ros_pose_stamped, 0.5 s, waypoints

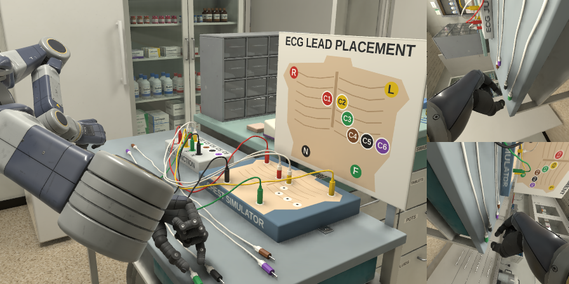R 354 -348 38, 3 -82 -57, 100 1 5, 5, tips 15 32 124, 15 62 126, 6 44 74, -10 41 66, -22 39 60. L 354 328 38, 4 82 -57, -100 1 -5, 5, tips 15 -32 124, 16 -61 125, 7 -44 74, -10 -40 66, -21 -39 60. Base. Camera 108 -844 422, 48 82 -31, 86 -51 -1
right_pose: {position: {x: 0.3537, y: -0.3479, z: 0.0377}, orientation: {x: 0.633, y: 0.622, z: -0.309, w: 0.342}}
right_gripper: {position: 0.0055}
right_thumb: {thumb_x: 0.0148, thumb_y: 0.0321, thumb_z: 0.1245}
right_index: {index_x: 0.0153, index_y: 0.0616, index_z: 0.1257}
right_middle: {middle_x: 0.0063, middle_y: 0.0436, middle_z: 0.0743}
right_ring: {ring_x: -0.0102, ring_y: 0.0407, ring_z: 0.0656}
right_little: {little_x: -0.0216, little_y: 0.0386, little_z: 0.0598}
left_pose: {position: {x: 0.3539, y: 0.3281, z: 0.0381}, orientation: {x: -0.634, y: 0.619, z: 0.309, w: 0.345}}
left_gripper: {position: 0.0049}
left_thumb: {thumb_x: 0.0145, thumb_y: -0.0324, thumb_z: 0.1241}
left_index: {index_x: 0.0158, index_y: -0.0608, index_z: 0.1254}
left_middle: {middle_x: 0.0066, middle_y: -0.0437, middle_z: 0.0740}
left_ring: {ring_x: -0.0101, ring_y: -0.0402, ring_z: 0.0658}
left_little: {little_x: -0.0210, little_y: -0.0392, little_z: 0.0598}
base: {forward: 0.0000, left: 0.0000, turn_left: 0.000}

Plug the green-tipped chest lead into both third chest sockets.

right_pose: {position: {x: 0.3576, y: -0.3474, z: 0.0105}, orientation: {x: 0.672, y: 0.577, z: -0.331, w: 0.325}}
right_gripper: {position: 0.0057}
right_thumb: {thumb_x: 0.0148, thumb_y: 0.0327, thumb_z: 0.1246}
right_index: {index_x: 0.0154, index_y: 0.0609, index_z: 0.1257}
right_middle: {middle_x: 0.0063, middle_y: 0.0436, middle_z: 0.0744}
right_ring: {ring_x: -0.0102, ring_y: 0.0407, ring_z: 0.0657}
right_little: {little_x: -0.0214, little_y: 0.0391, little_z: 0.0592}
left_pose: {position: {x: 0.3539, y: 0.3269, z: 0.0083}, orientation: {x: -0.636, y: 0.617, z: 0.311, w: 0.343}}
left_gripper: {position: 0.0052}
left_thumb: {thumb_x: 0.0150, thumb_y: -0.0326, thumb_z: 0.1245}
left_index: {index_x: 0.0154, index_y: -0.0614, index_z: 0.1256}
left_middle: {middle_x: 0.0065, middle_y: -0.0436, middle_z: 0.0737}
left_ring: {ring_x: -0.0100, ring_y: -0.0404, ring_z: 0.0653}
left_little: {little_x: -0.0211, little_y: -0.0393, little_z: 0.0595}
base: {forward: 0.0001, left: 0.0000, turn_left: 0.000}
